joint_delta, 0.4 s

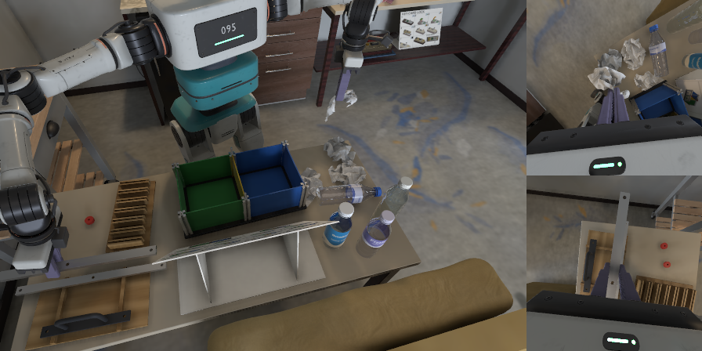R joints 104 76 -111 71 -101 90 -70, 408 -657 948, -12 -28 -95, -91 41 0, 21. L joints 103 58 -88 115 -78 98 -72, 398 251 1038, 0 -1 -100, 76 -65 0, 2. Torso joints 383. Base. Camera 892 -409 1616, -50 36 -79, 58 82 1

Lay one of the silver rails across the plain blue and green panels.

R505482517654512553654479 L500500500500500500500498 B500500500
